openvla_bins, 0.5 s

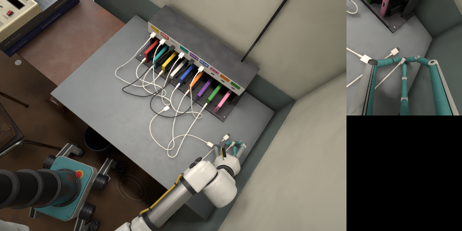R 243 119 853, 39 -31 87, 89 38 -26, 15, tips 0 -16 200, 11 7 199, -10 7 199. Base. Camera 841, 8 -31 -95

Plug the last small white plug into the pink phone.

128 128 128 128 128 128 23 128 129 127 128 128 128 127 128 128 128 128 128
